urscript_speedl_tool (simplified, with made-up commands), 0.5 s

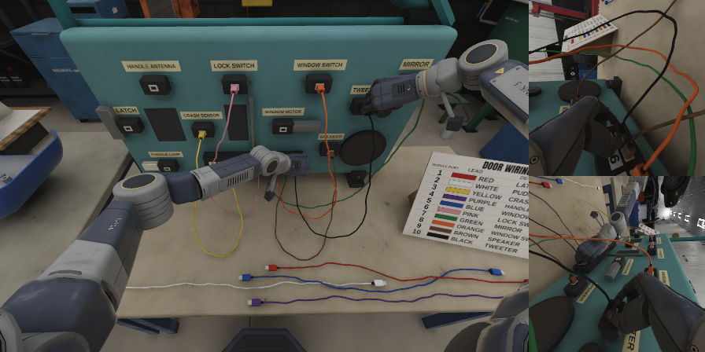R 300 330 553, -6 73 68, -99 2 -11, 3, tips 18 34 124, 16 59 126, 6 45 63, -10 43 56, -22 42 51. L 112 577 549, 2 72 69, -99 -7 9, 3, tips 17 -35 124, 16 -60 125, 7 -45 62, -10 -43 56, -22 -42 51. Base. Head 0 48. Camera 710, 0 74 67, 100 0 0

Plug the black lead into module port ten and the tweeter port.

right: speedl(in_tool([0.013, 0.004, -0.015, 0.00, 0.00, 0.00]), a=5)
right: rq_move(255)
right: set_thumb([0.002, 0.001, 0.000])
right: set_index([0.000, 0.000, 0.000])
right: set_middle([0.000, 0.000, -0.002])
right: set_ring([0.000, 0.000, 0.000])
right: set_little([0.000, 0.000, 0.000])
left: speedl(in_tool([0.015, -0.009, -0.014, 0.00, 0.00, 0.00]), a=5)
left: rq_move(255)
left: set_thumb([0.000, 0.000, 0.000])
left: set_index([0.000, 0.000, 0.000])
left: set_middle([0.000, 0.000, 0.000])
left: set_ring([0.000, 0.000, 0.000])
left: set_little([0.000, 0.000, 0.000])
set_base([0.001, 0.000, 0.002])
set_head([0.00, 0.00])
